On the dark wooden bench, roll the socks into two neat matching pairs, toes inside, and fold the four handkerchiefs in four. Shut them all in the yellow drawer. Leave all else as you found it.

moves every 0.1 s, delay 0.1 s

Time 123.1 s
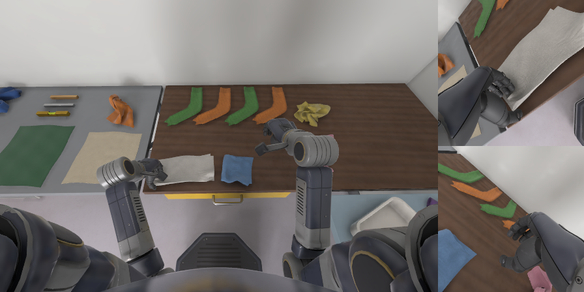C558 R547627337498598520490480598040t515519625i521574625m504574625r487575622l472577609e556632243 L445662315498598481489481402040t515481624i521426625m504426625r487425622l472423609e470629233 E500557

L500500493
L500500494
L500500495
L500500496
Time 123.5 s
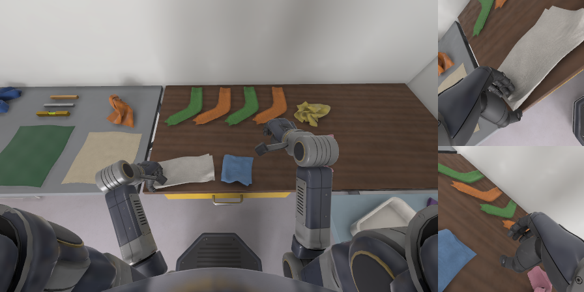C558 R547627337498598520491480598040t515519625i521574625m504574625r487575622l472577609e556632243 L445662313498598481489481403040t515481624i521426625m504426625r487425622l472423609e473628231 E500557

L500500496
L500501496
L500500496
hold
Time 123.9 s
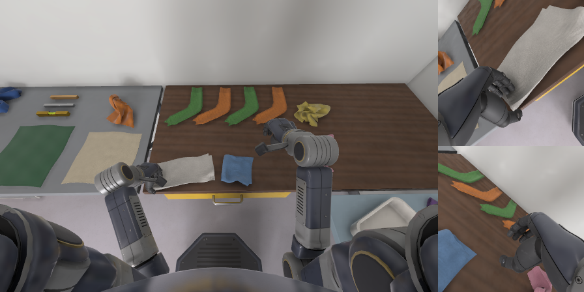C558 R547627337498598520491480598040t515519625i521574625m504574625r487575622l472577609e556632243 L445662311498598481489480403040t515481624i521426625m504426625r487425622l472423609e474627231 E500557

hold
L500500499
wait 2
L499497499
L499495499500499500500
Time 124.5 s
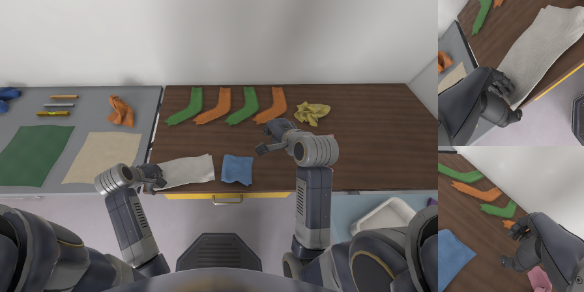C558 R547627337498598520491480598040t515519625i521574625m504574625r487575622l472577609e556632243 L445662311498598481489480403040t515481624i521426625m504426625r487425622l472423609e474627231 E500557

L500494500
L500494499
L500493499
L500493500
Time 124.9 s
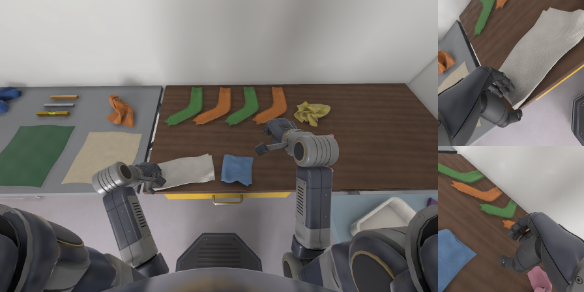C558 R547627337498598520490480598040t515519625i521574625m504574625r487575622l472577609e556632243 L444659311498598480490480402040t515481624i521426625m504426625r487425622l472423609e473628231 E500557

L500493500
L500492500
L500492500
L500492500
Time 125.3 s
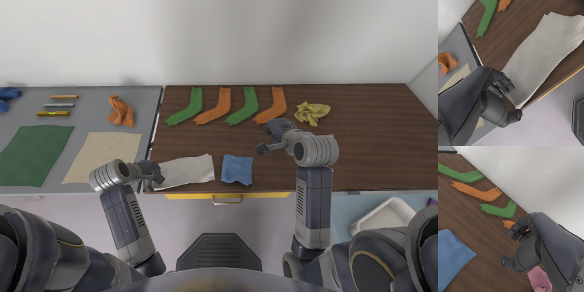C558 R547627337498598520490480598040t515519625i521574625m504574625r487575622l472577609e556632243 L444656311498598480490480402040t515481624i521426625m504426625r487425622l472423609e471628232 E500557

L500491500501504500500
L501491501503509499500
L502490503504512499500
L503490505504513498500
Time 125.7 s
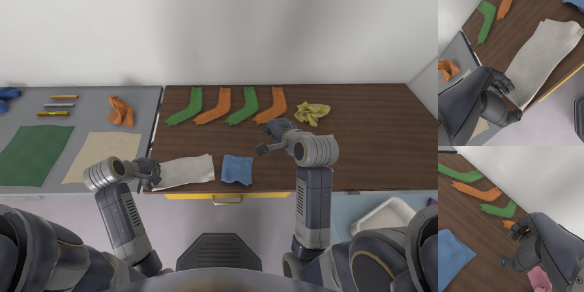C558 R547627337498598520490480598040t515519625i521574625m504574625r487575622l472577609e556632243 L445652312497599484479484404040t515481624i521426625m504426625r487425622l472423609e468629234 E500557

L505489507504513498500
L506489508504514498500
L507489510505515498500
L508491510505515498500
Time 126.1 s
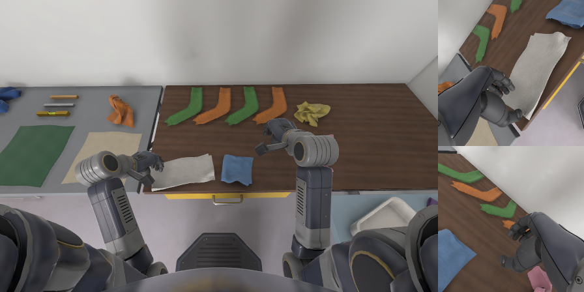C558 R547627337498598520490480598040t515519625i521574625m504574625r487575622l472577609e556632243 L448648317497600491458491410040t515481624i521426625m504426625r487425622l472423609e460631237 E500557

L509492511505515497500
L509493510505516497500
L508496509504516498500
L508498508503516499500
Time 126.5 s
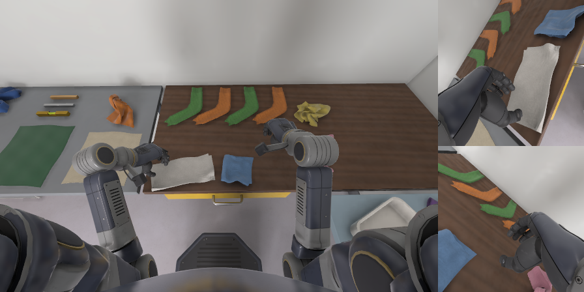C558 R547627337498598520490480598040t515519625i521574625m504574625r487575622l472577609e556632243 L452645322499600499437498422040t515481624i521426625m504426625r487425622l472423609e451632242 E500557

L508499507502516499500
L508500507501516499500
L508500507500516500500e473497514
L508500506500515500500
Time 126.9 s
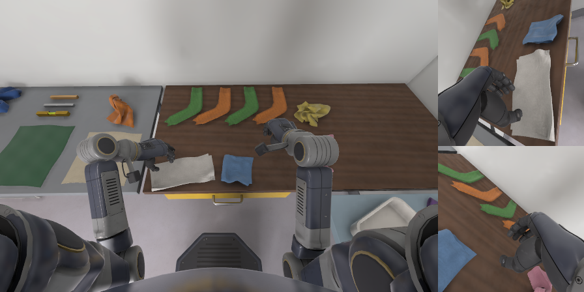C558 R547627337498598520490480598040t515519625i521574625m504574625r487575622l472577609e556632243 L455645325500600500420500440040t515481624i521426625m504426625r487425622l472423609e441632247 E500557

L507500505500514500500
L508500505500514500500
L507501505500513500500
L507501504500512500500
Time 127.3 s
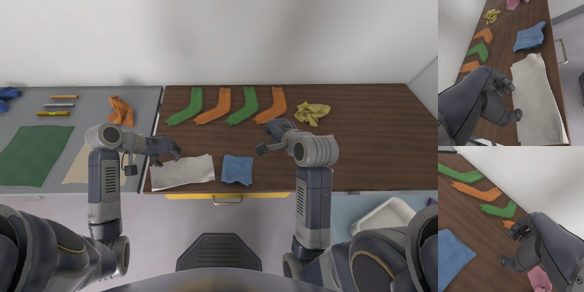C558 R547627337498598520490480598040t515519625i521574625m504574625r487575622l472577609e556632243 L458645328499600500409499458040t515481624i521426625m504426625r487425622l472423609e433630254 E500557

L507501503500511500500
L506501503500510499500
L506501502500510499500
L505501502501509500500
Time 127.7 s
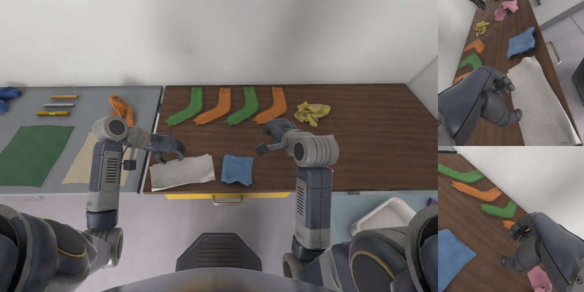C558 R547627337498598520490480598040t515519625i521574625m504574625r487575622l472577609e556632243 L461646330500600500404500474040t515481624i521426625m504426625r487425622l472423609e429628258 E500557

L505501502501508500500
L504501502500507500500
L504501501500507500500
L504501501500506500500
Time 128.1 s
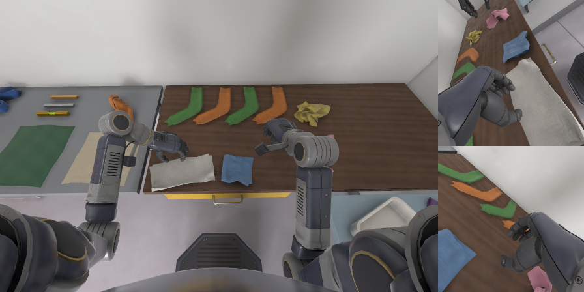C558 R547627337498598520490480598040t515519625i521574625m504574625r487575622l472577609e556632243 L463647331500600500401500485040t515481624i521426625m504426625r487425622l472423609e427627262 E500557

L504501501500506500500
L504501501500505500500
L502500500500503500500
L501500499
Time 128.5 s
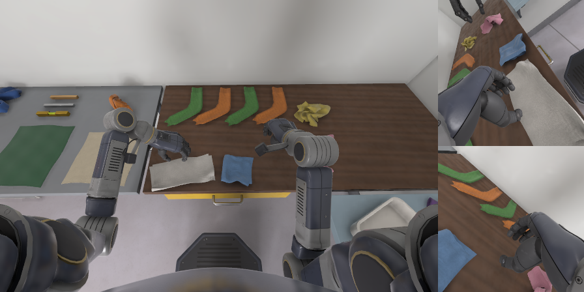C558 R547627337498598520490480598040t515519625i521574625m504574625r487575622l472577609e556632243 L464647331500600500400500492040t515481624i521426625m504426625r487425622l472423609e426625264 E500557

hold
hold
L502502498501499500500
L503505496501498500500
L504507495500498500500
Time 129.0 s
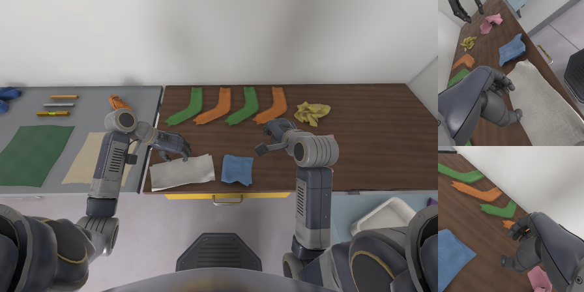C558 R547627337498598520490480598040t515519625i521574625m504574625r487575622l472577609e556632243 L465649331500600500400500491040t515481624i521426625m504426625r487425622l472423609e427626263 E500557

L504509495500497500500
L504511494500496500500
L504513494500496500500
L504514495501496500500
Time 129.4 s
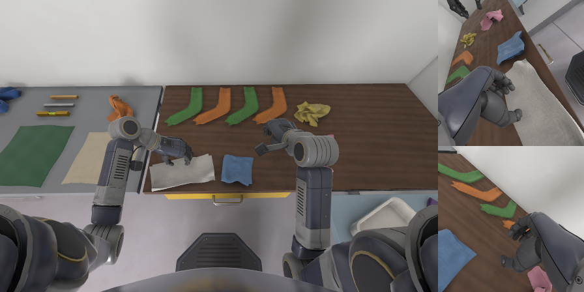C558 R547627337498598520490480598040t515519625i521574625m504574625r487575622l472577609e556632243 L467654329500600500401500486040t515481624i521426625m504426625r487425622l472423609e431629258 E500557

L502514497501496500500
L501513498
L500512499
L500509499
